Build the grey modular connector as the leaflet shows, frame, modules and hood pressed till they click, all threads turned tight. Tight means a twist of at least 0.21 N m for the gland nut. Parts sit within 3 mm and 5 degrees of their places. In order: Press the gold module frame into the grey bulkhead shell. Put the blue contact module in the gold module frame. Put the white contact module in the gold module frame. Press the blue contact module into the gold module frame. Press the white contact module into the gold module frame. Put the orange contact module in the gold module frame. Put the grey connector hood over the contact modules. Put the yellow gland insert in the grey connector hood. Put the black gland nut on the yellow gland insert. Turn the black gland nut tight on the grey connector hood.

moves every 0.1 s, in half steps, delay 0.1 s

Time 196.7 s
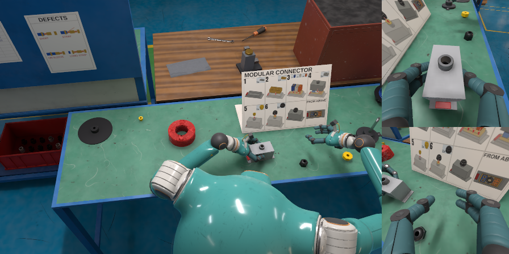C551 R635775465451557566581500559040t500471646i512528646m488528646e667745352 L575792455580558519522501403049t500533644i512466646m488466646e468785408

hold
hold
hold
hold
hold
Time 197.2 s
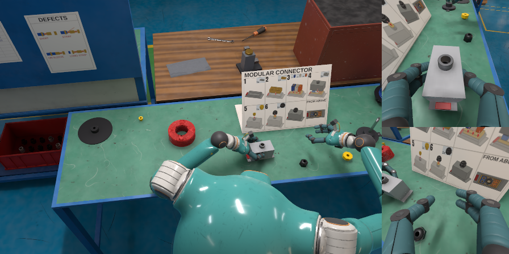C551 R635775465451557566581500559040t500471646i512528646m488528646e667744352 L575789455580557519522501403049t500533644i512466646m488466646e468784409

L500502498
L500508498t500470490i500524494m500525494
Lt500489498i500509499m500509499
Lt500501500i500499500m500499500
L500498500t500502500i500498500m500498500
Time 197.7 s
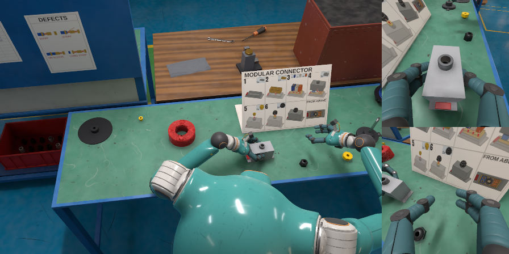C551 R635775465451557566581500559040t500471646i512528646m488528646e667744352 L575791455580557519522501403050t500533644i512466647m488466646e468784409

Lt500503500i500497500m500497500
Lt500503500i500496500m500497500
Lt500503500m500497500
Lt500503500i500498500m500498500
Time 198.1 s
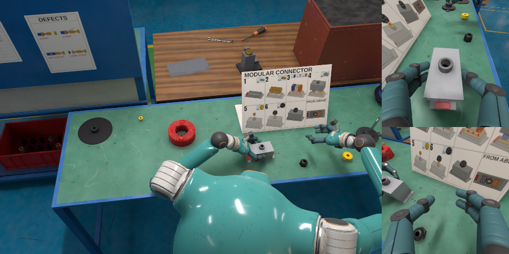C551 R635775465451557566581500559040t500471646i512528646m488528646e667744352 L576790455580557519522501403057t500537645i512463647m488463647e468784409

hold
Lt500502501
hold
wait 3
R498492499495502495500t500496500i500504500m500504500 L500478500e508500506
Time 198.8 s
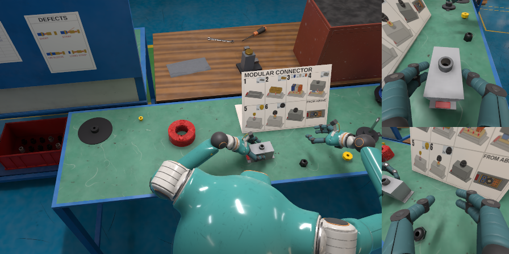C551 R635775465451557566581500559040t500471646i512528646m488528646e667744352 L575790455580557519522501403062t500541646i512461647m488461646e468784409

R497486495488504491500t500495500i500505500m500505500 L500454500t500496500i500504500m500504500e512494518
R493488487483504488500 L498438500499500502500t500492500i500506500m500506500e513486530
R490496482478506485500i500503500 L490436502497498507500t500489498i500509499m500508499e511480539
R487506478474506484500 L462448513497496513500t500498500i500503500m500503500e493472543
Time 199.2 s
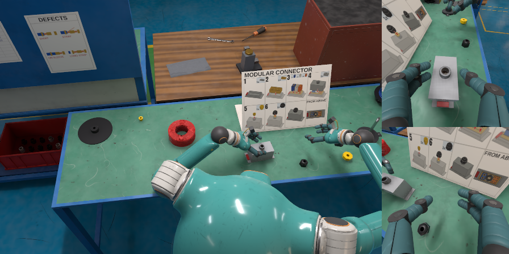C551 R634773463458567561582500557049t500466646i512532646m488532646e669739353 L575780455579558519523501403053t500535646i512465647m488465646e470783412

R486512475471508482500 L430464527496494519500t500496500i500505500m500505500e471466544
R483516473471508482500 L412478537495492522500t500491499i500507499m500507499e456464533
R483518471471506482500 L405488541494492520500t500475492i500519495m500518495e448464522
R483520471471506482500 L403494541496492519500t500495500i500504500m500504500e444466513
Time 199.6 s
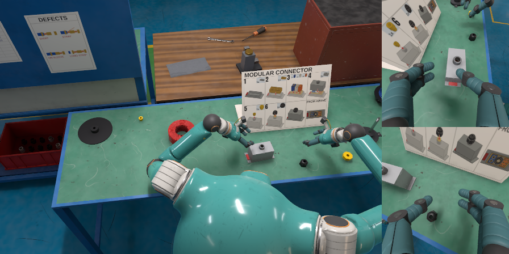C551 R631776458469581549585500552050t500466646i512533646m488533646e670732357 L562774460571568521527501404042t500529645i512471646m488471646e465776421

R483526471469508483500 L403502541494492518500t500508503i500495502m500496502e444468507
R483522473471508482500 L403500541493494516500t500513504e446466504
R483524473472506484500 L405500541495494515500i500495501e447466502
R483526473470506484500 L405502541496494517500t500503500e451466501
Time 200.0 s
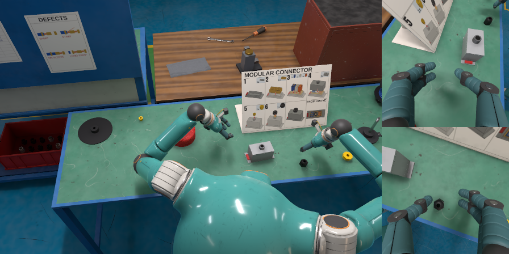C551 R627781450485594529588500547050t500466646i512533646m488533646e667729364 L538773470559578521533501405038t500528645i512472647m488473646e453769422

R484526475470506484500 L403502543494496518500e455464500
R487522480472506486500 L403500543493496516500e459464499
R490522484477506489500 L403502541495496515500e461466499
R493520489482504492500 L405506541495498515500
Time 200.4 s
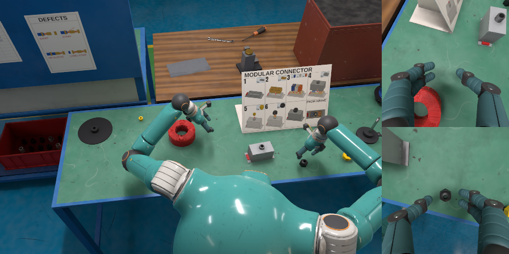C551 R625786445496600509590500543050t500466646i512533646m488533646e662727373 L516773479548586519536501407041t500530645i512472647m488472647e443761422

R497514495486502495500 L405504543493498516500
R500508498493502496500 L405504541493498516500
L405506541493500516500e478466503
R500502500498500500500 L402508539493500516500e482470504
